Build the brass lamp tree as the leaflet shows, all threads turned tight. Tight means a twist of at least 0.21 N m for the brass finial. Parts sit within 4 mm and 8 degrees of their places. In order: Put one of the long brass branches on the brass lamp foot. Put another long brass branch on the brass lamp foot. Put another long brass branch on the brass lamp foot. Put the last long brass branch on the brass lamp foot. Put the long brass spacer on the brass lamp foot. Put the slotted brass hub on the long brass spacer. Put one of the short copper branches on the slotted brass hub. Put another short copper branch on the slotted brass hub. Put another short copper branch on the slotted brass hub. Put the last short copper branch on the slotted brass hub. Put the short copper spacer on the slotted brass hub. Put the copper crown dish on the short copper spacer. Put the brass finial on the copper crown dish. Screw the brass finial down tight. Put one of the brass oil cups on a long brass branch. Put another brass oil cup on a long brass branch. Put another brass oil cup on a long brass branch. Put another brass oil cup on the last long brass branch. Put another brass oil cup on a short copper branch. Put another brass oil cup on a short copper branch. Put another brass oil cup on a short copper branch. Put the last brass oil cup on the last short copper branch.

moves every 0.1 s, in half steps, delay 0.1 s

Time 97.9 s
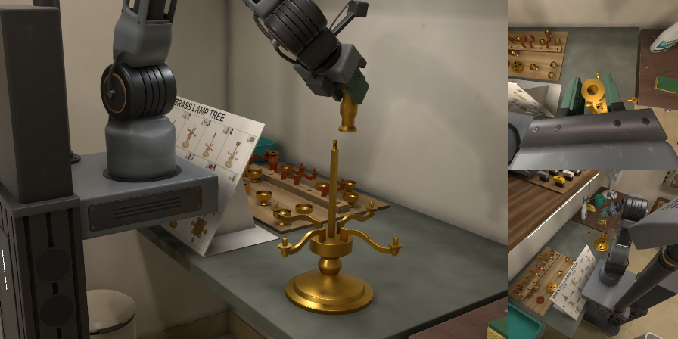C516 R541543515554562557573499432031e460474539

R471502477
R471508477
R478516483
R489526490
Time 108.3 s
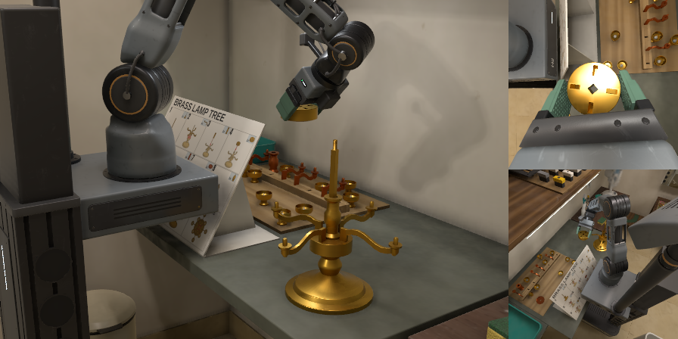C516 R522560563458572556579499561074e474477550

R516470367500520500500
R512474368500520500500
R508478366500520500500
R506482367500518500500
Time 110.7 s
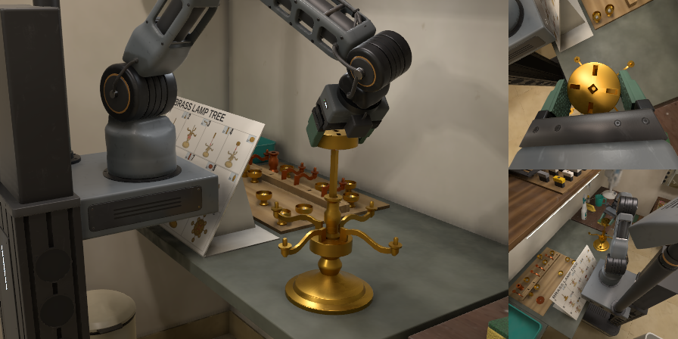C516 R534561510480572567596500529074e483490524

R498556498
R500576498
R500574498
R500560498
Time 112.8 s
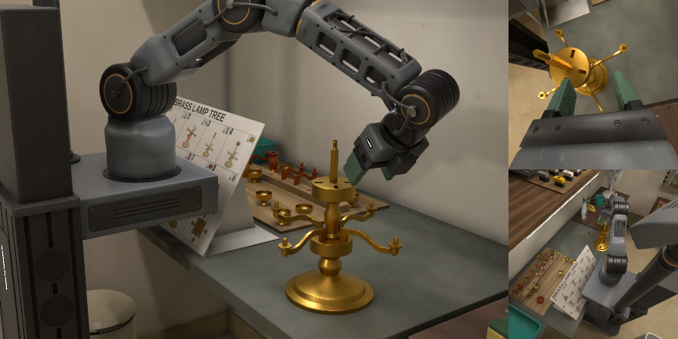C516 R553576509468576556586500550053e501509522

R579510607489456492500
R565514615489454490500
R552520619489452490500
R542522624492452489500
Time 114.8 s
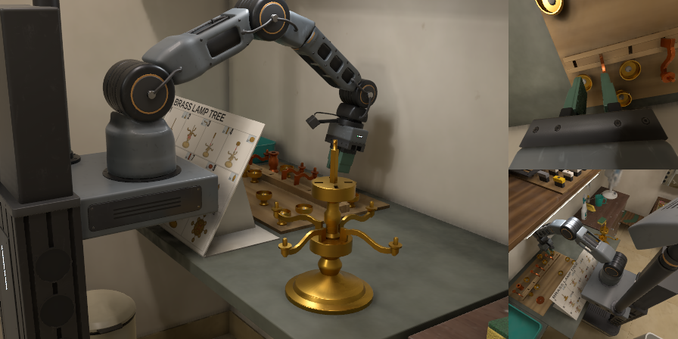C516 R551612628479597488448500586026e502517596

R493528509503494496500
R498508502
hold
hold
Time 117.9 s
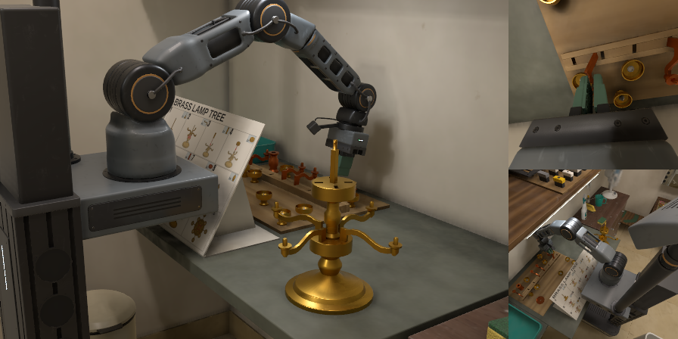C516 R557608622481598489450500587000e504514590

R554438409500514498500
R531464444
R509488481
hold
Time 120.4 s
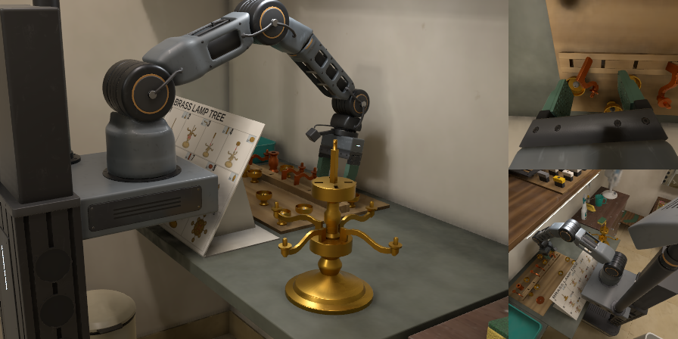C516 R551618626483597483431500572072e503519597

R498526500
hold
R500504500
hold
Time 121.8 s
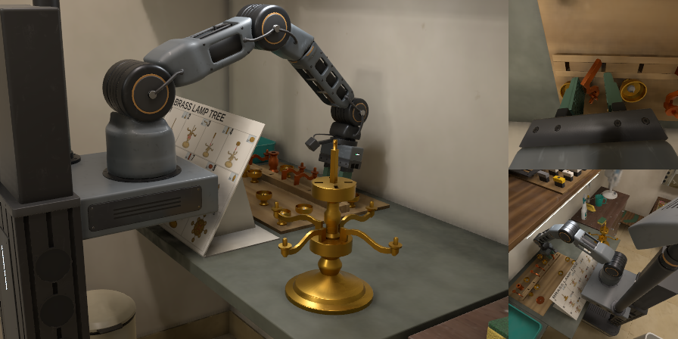C516 R551621626484597484431500572025e504521597

hold
hold
hold
hold
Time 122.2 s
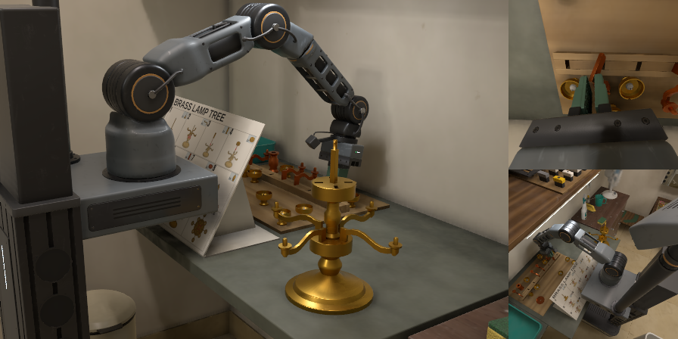C516 R551620627484598485430500572008e504520597

hold
hold
hold
R494510499
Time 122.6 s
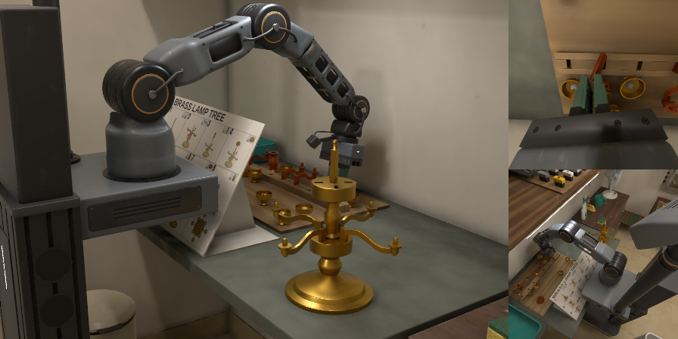C516 R552620626484597485431500572007e504520597

R493508503
R491506507
R492494511
hold
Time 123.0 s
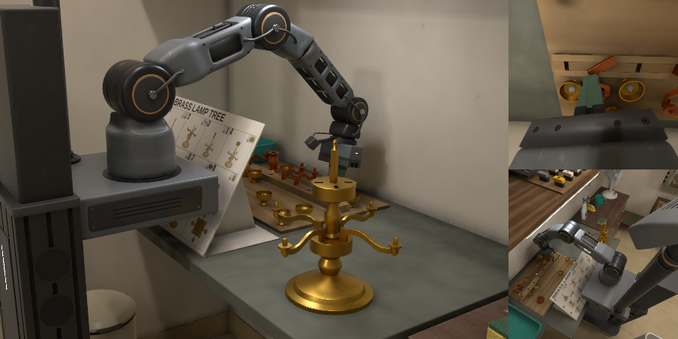C516 R551620627484597484431500572000e503520598

hold
hold
R498496500502516498524
R496490499505534495500
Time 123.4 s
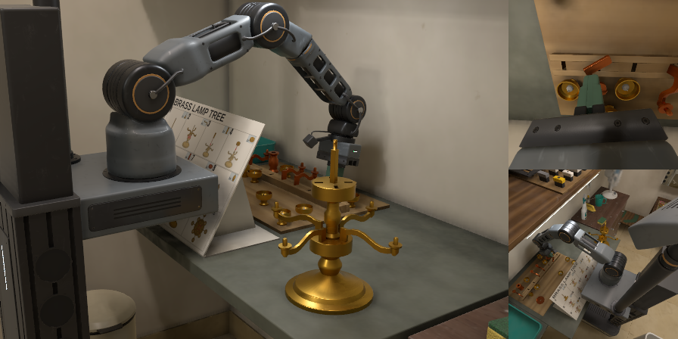C516 R550620628484597484431500573000e503519598

R494484497505558491500
R493484493506576487500
R491484493507586483500
R489484492505590483500
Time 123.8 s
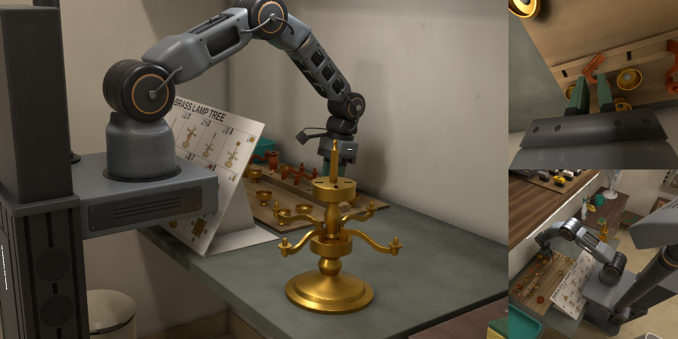C516 R549617627487599496470500595024e501511594

R489484490500588484500
R489488490498584484500
R491492493496568487500
R493498495497546491500
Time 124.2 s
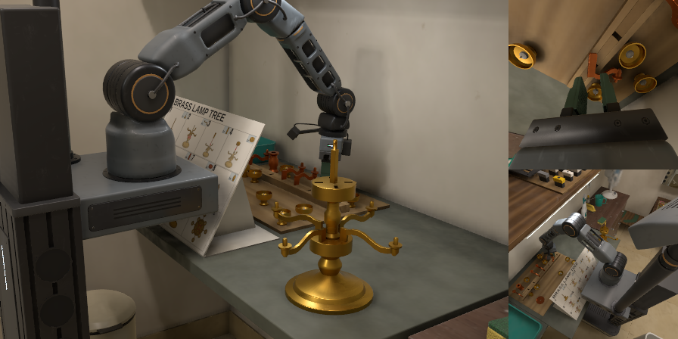C516 R546614625499600501531499595024e497504592

R499500496499524496500
hold
R500500500
hold
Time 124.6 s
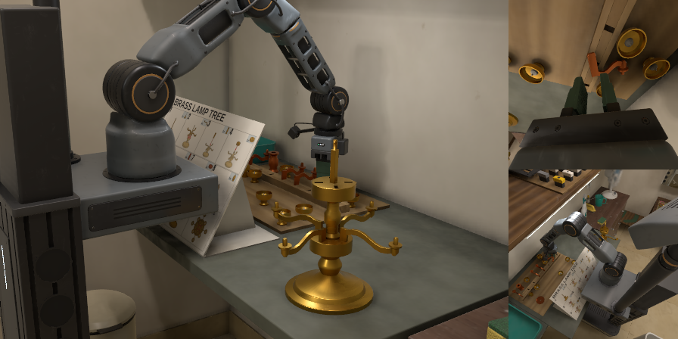C516 R546614624501600500545499589024e496503592

R498502502
R491504503
R487510508
R486518510500502500500
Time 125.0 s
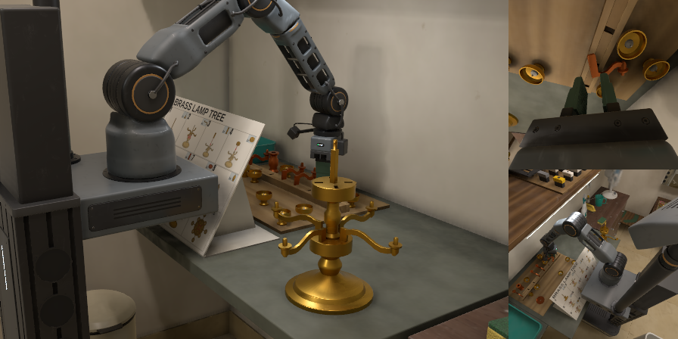C516 R545615625501600500545499589024e496504593

R487528508
R491536505
R496542501
R500540502
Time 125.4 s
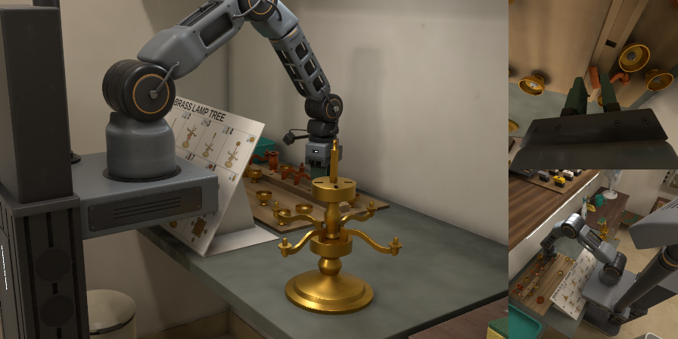C516 R542621626501600500546499589024e497508595

R500532500
R500516500500500500500
hold
hold
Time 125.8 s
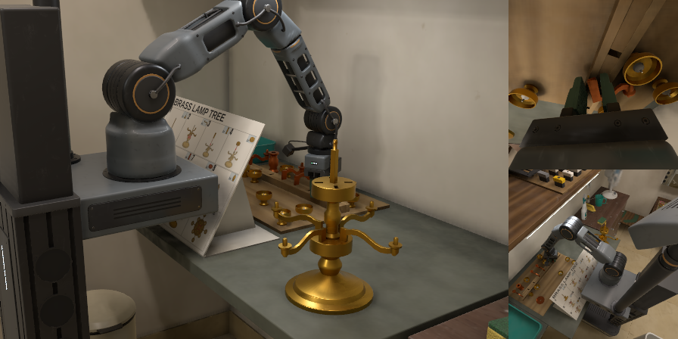C516 R542626627501600500546499589024e499510596

R500502500500500500476
hold
hold
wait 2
R500502498
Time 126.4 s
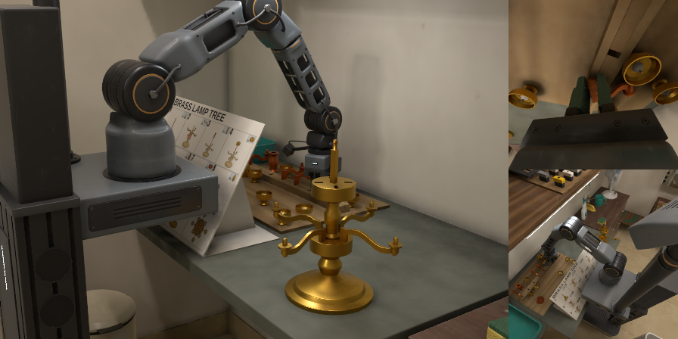C516 R543626627501600500546499589015e499511596

hold
hold
R500480498
R500460498
R503444496500502500500
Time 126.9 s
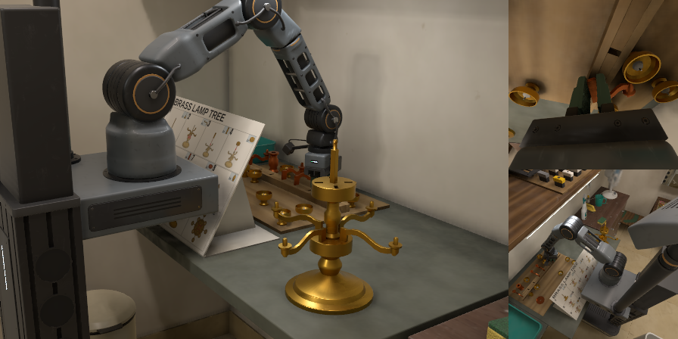C516 R543622626501600500546499589014e497508595

R506446487500506500500
R523456457502514498500
R538474425504522499500
R552490397505532497500
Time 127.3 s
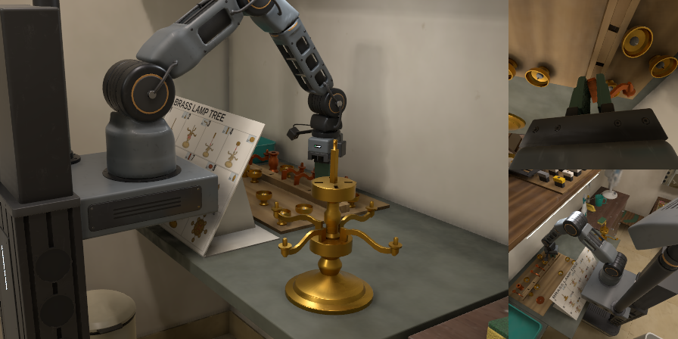C516 R545614620502600501552498586014e496503591

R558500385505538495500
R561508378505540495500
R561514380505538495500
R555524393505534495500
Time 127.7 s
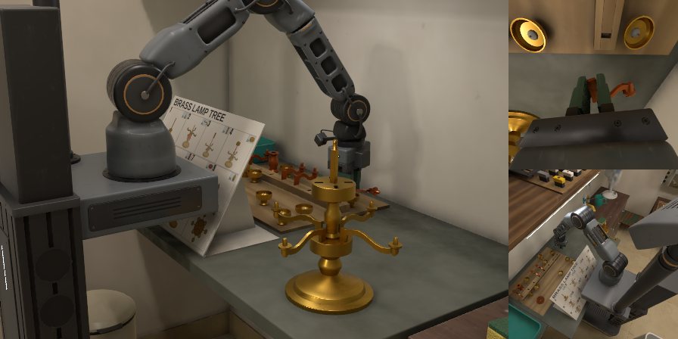C516 R559615593505600505575493566014e503502575

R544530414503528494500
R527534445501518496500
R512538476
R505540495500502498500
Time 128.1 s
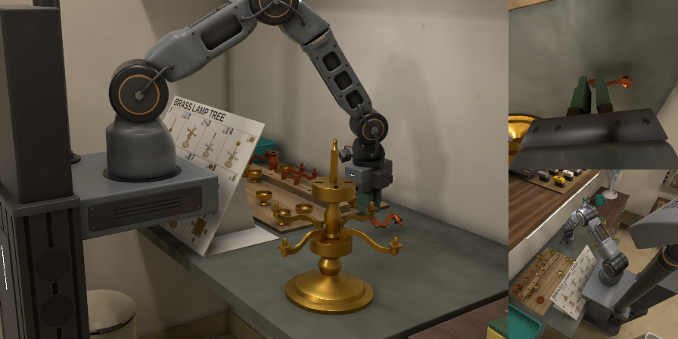C516 R565622581508599505583490555000e508507568

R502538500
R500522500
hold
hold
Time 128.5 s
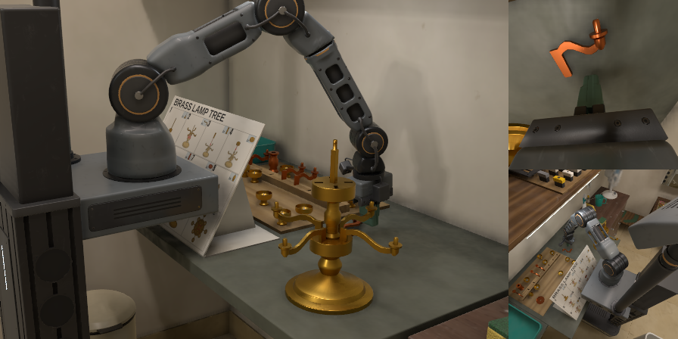C516 R566627581509599506583489555000e510510569

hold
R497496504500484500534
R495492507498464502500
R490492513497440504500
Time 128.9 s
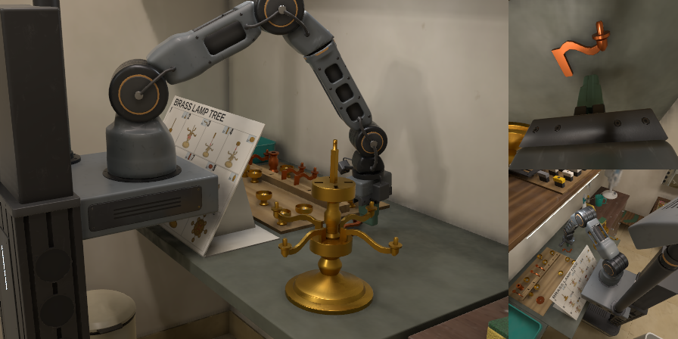C516 R565626581508599506576490564000e510510569

R487494518495422503500
R485496520495410503500
R485496520495406503500
R483498520494406501500
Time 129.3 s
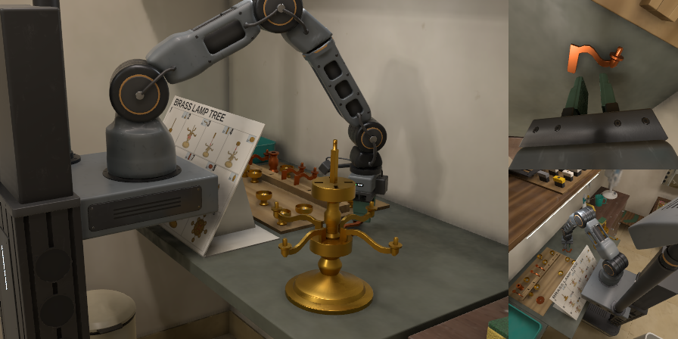C516 R562625585502600505526494596031e509510571

R483500520494406501500
R483502522494406499500
R487504520496412499500
R490506515496430499500
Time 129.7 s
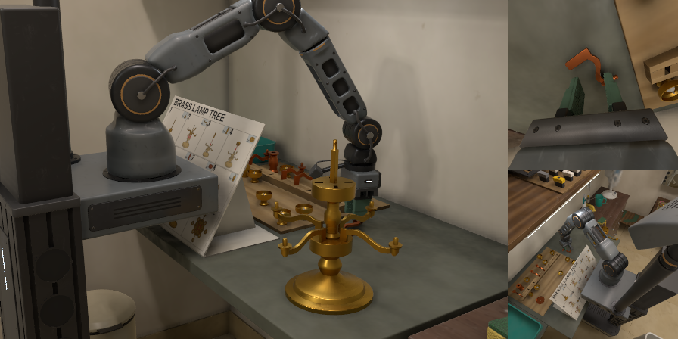C516 R559625589500600501461499592034e508509575

R493508509496450499500
R495506505498474500500
R500502502500492500500
R500500500
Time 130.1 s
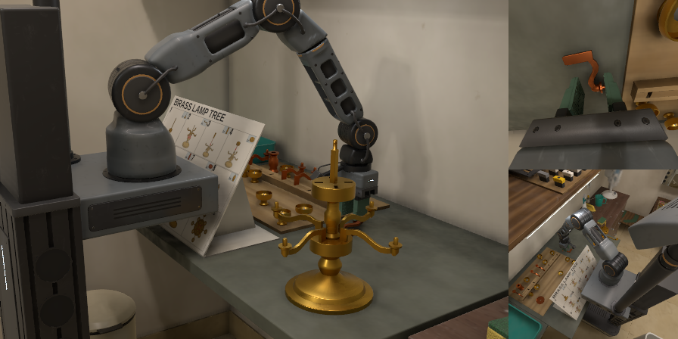C516 R558626591500600500440500580034e508510576

hold
R500500500
R502504500
R504510501500502498500
R504512501
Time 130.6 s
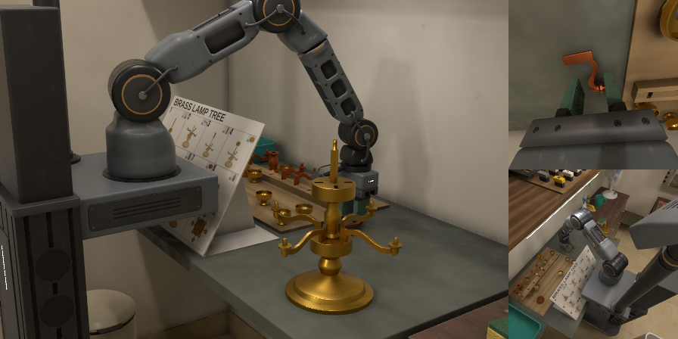C516 R558627591500600500441500581034e508510576

R502510500
R500510500
R498512500
R500512500
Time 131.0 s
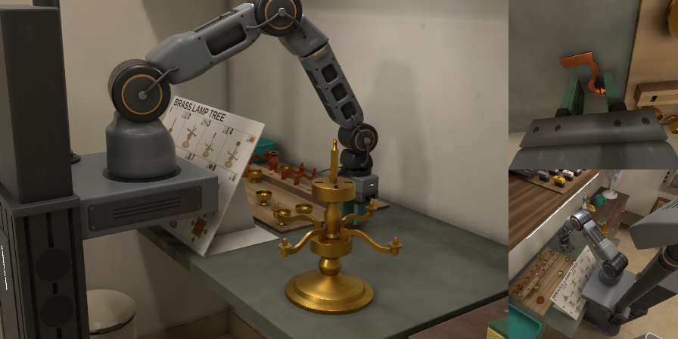C516 R558630591501600500441501581034e509512576

R500512500
R500512500
R500512500
R500512500
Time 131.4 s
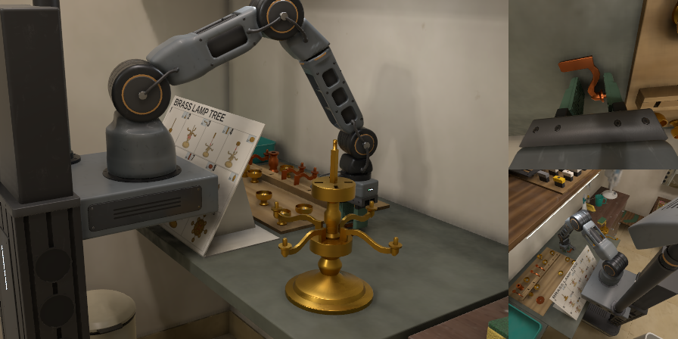C516 R558632591501600500441501581034e510514577

R500510500
R500506500
hold
R500500500
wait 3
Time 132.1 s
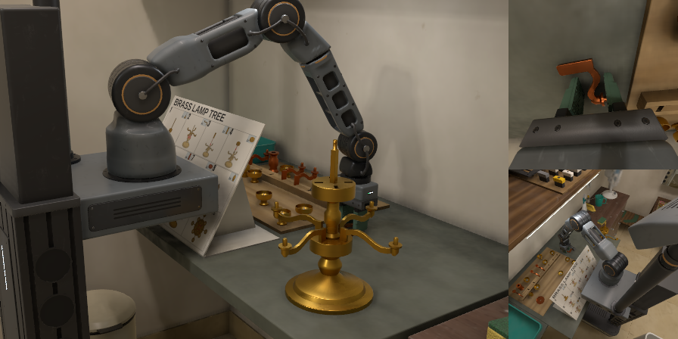C516 R558633591501600500441501581034e510515577

hold
hold
R500500500500500500466
hold
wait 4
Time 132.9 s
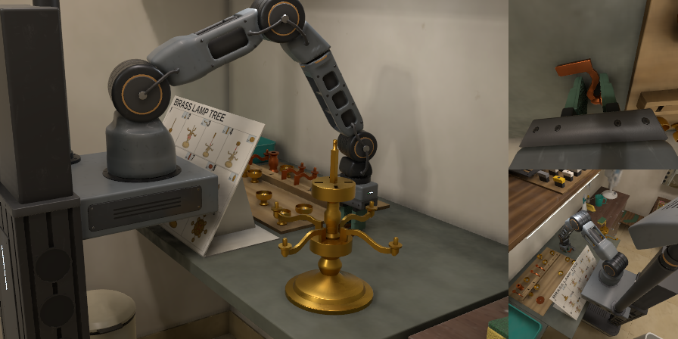C516 R558633591501600500441501581023e510515577

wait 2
R500492500
R500482500
R502466498
R503456496
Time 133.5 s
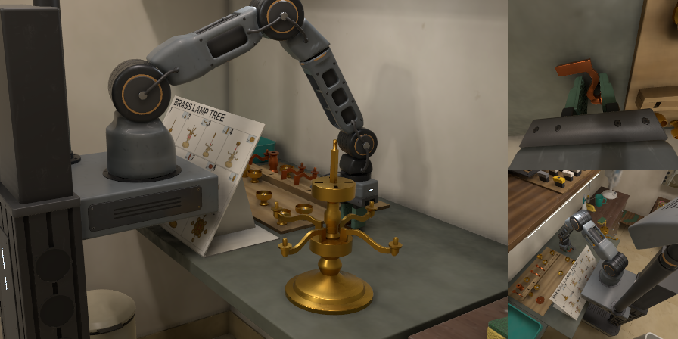C516 R558630591501600500441501581023e509512576

R503454494
R503460494
R503478494
hold
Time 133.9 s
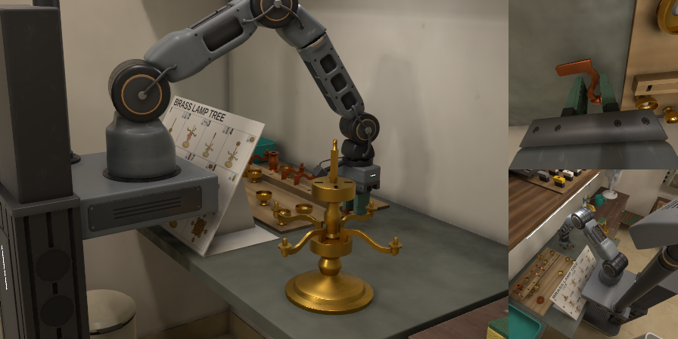C516 R559622590501600500441501581023e507507575

R500500500
hold
R500496500502502500500
R503480496504506503500
R505458491507512505500
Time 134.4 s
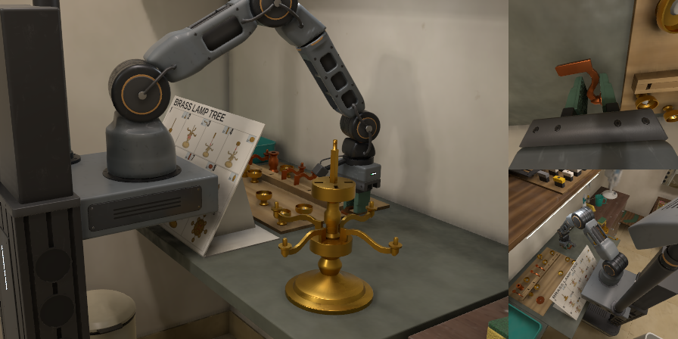C516 R559622590501600501442500581023e506506574

R514432476513520508500
R523414457521530511500
R534408434526538514500
R539412417532544515500
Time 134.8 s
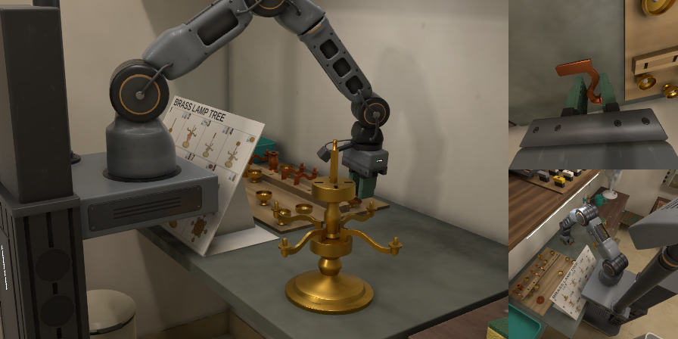C516 R562607583496599512457487589023e503500565

R539420405536550514500
R536426398541554510500
R530432395542556504500
R525436389544558501500
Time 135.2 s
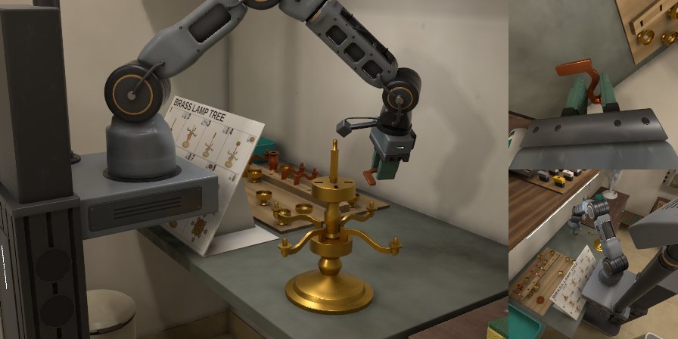C516 R570590563497592540493460591023e501497548

R516440385545558497500
R508444382548560491500
R496448380547562485500
R486450379543564480500
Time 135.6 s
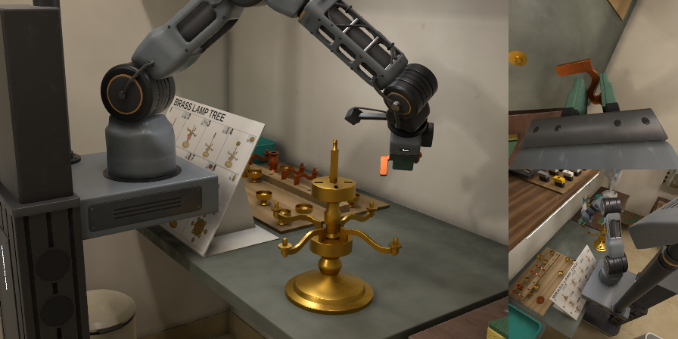C516 R573578539523573564526432568023e495495532

R472454378542564476500
R460456380539562472500
R445462384535560469500
R432468390529560466500
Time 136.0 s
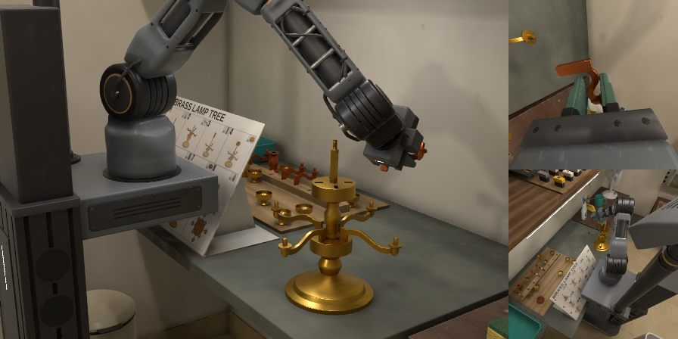C516 R566569513564546562534411531023e483491522

R416476400526560464500
R404484414520556463500
R401494436516550464500
R410506464511540469500
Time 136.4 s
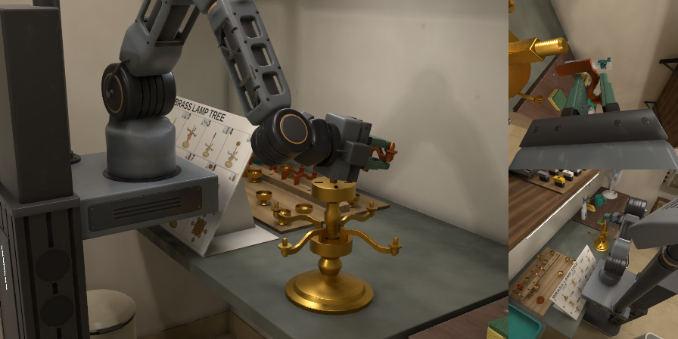C516 R547564493592516535516401503023e471488516

R440516493508530477500
R468520511504520484500
R490514515
R499506508500502498500
